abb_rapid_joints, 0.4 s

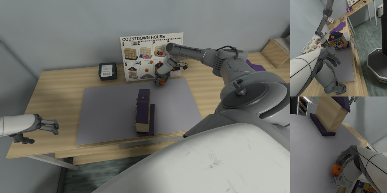R joints 34 59 -47 62 114 -66 -93, 570 -481 34, 0 1 -100, 15 99 1, 45, tips 14 20 134, 26 81 135, 7 81 135, -11 43 71. L joints 75 74 -102 110 -52 34 108, 474 195 241, 0 0 -100, 2 100 0, 68, tips 12 -9 134, 26 -93 136, 7 -93 136, -11 -44 71. Torso joints 869. Base. Head -33 55. Camera 116 -40 757, 47 -31 -82, -55 -84 0
T_ROB_R: MoveAbsJ [34.0,58.7,-47.2,62.0,114.0,-65.8,-93.1], vmax, fine, tool0;
T_ROB_R: g_MoveTo 44.8;
T_ROB_R: Set_thumb [13.5,19.8,134.1];
T_ROB_R: Set_index [25.9,81.0,135.4];
T_ROB_R: Set_middle [7.1,80.5,135.5];
T_ROB_R: Set_ring [-10.6,43.3,71.0];
T_ROB_L: MoveAbsJ [74.5,74.3,-101.8,109.8,-51.9,33.8,107.5], vmax, fine, tool0;
T_ROB_L: g_MoveTo 68.1;
T_ROB_L: Set_thumb [11.7,-8.6,133.6];
T_ROB_L: Set_index [25.8,-92.7,135.6];
T_ROB_L: Set_middle [7.3,-93.0,135.6];
T_ROB_L: Set_ring [-10.6,-43.5,71.1];
Set_torso [869.1];
Set_base [0.0,0.0,0.0];
Set_head [-33.3,55.1];

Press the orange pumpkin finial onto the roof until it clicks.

T_ROB_R: MoveAbsJ [34.0,58.5,-47.3,61.9,113.8,-65.7,-93.1], vmax, fine, tool0;
T_ROB_R: g_MoveTo 31.2;
T_ROB_R: Set_thumb [14.9,26.3,134.1];
T_ROB_R: Set_index [25.9,72.7,135.4];
T_ROB_R: Set_middle [7.1,72.2,135.5];
T_ROB_R: Set_ring [-10.6,43.2,71.1];
T_ROB_L: g_MoveTo 68.2;
T_ROB_L: Set_thumb [11.8,-8.3,133.7];
T_ROB_L: Set_index [25.8,-92.9,135.6];
T_ROB_L: Set_middle [7.3,-93.2,135.6];
T_ROB_L: Set_ring [-10.6,-43.4,71.1];
